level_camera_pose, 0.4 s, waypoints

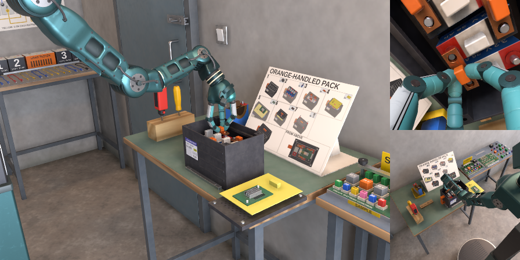R 63 492 1336, 3 100 7, -88 -1 47, 7, tips 0 -6 152, 20 11 152, -6 4 153. Base. Camera 630, -2 35 94, 100 7 0
R516623584503600507412499547007t500500500i500500500m500500500 B500500500

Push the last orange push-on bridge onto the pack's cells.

R516629584503600507412499547000t500511494i486492494m516491490
